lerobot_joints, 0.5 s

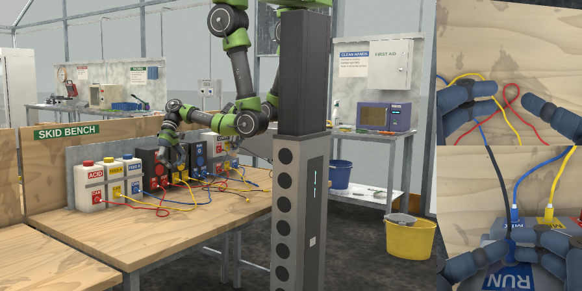R joints 13 12 81 -43 -80 -104, 531 -416 159, 2 -8 -100, -6 99 -8, 3, tips 0 -9 125, 12 10 130, -12 11 130. L joints 10 -21 123 -43 -103 -115, 258 333 204, -25 0 -97, 0 100 0, 24, tips 0 21 130, 12 -20 130, -12 -20 130. Torso joints 830. Base. Camera -922 1419 546, 65 -74 -16, -75 -66 0
{"right_j1.pos": 13.4, "right_j2.pos": 12.1, "right_j3.pos": 80.9, "right_j4.pos": -43.0, "right_j5.pos": -80.0, "right_j6.pos": -103.9, "right_grip.pos": 2, "right_thumb_x.pos": 0.0, "right_thumb_y.pos": -8.8, "right_thumb_z.pos": 125.4, "right_index_x.pos": 11.5, "right_index_y.pos": 10.2, "right_index_z.pos": 130.1, "right_middle_x.pos": -11.5, "right_middle_y.pos": 11.4, "right_middle_z.pos": 130.0, "left_j1.pos": 9.9, "left_j2.pos": -21.3, "left_j3.pos": 122.8, "left_j4.pos": -43.1, "left_j5.pos": -103.1, "left_j6.pos": -115.0, "left_grip.pos": 19, "left_thumb_x.pos": 0.0, "left_thumb_y.pos": 21.0, "left_thumb_z.pos": 129.7, "left_index_x.pos": 11.5, "left_index_y.pos": -20.0, "left_index_z.pos": 130.5, "left_middle_x.pos": -11.5, "left_middle_y.pos": -20.2, "left_middle_z.pos": 130.5, "t1.pos": 829.6, "forward.pos": 0.0, "left.pos": 0.0, "turn_left.pos": 0.0}

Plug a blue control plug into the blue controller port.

{"right_j1.pos": 13.8, "right_j2.pos": 10.5, "right_j3.pos": 83.4, "right_j4.pos": -42.7, "right_j5.pos": -79.8, "right_j6.pos": -104.4, "right_grip.pos": 0, "right_thumb_x.pos": 0.0, "right_thumb_y.pos": 2.0, "right_thumb_z.pos": 118.5, "right_index_x.pos": 11.5, "right_index_y.pos": -1.0, "right_index_z.pos": 122.9, "right_middle_x.pos": -11.5, "right_middle_y.pos": -0.6, "right_middle_z.pos": 123.2, "left_j1.pos": 10.0, "left_j2.pos": -21.3, "left_j3.pos": 122.8, "left_j4.pos": -43.2, "left_j5.pos": -103.1, "left_j6.pos": -115.0, "left_grip.pos": 19, "left_thumb_x.pos": 0.0, "left_thumb_y.pos": 20.7, "left_thumb_z.pos": 129.4, "left_index_x.pos": 11.5, "left_index_y.pos": -19.8, "left_index_z.pos": 130.4, "left_middle_x.pos": -11.5, "left_middle_y.pos": -20.5, "left_middle_z.pos": 131.2, "t1.pos": 829.5, "forward.pos": 0.8, "left.pos": -0.1, "turn_left.pos": 0.2}
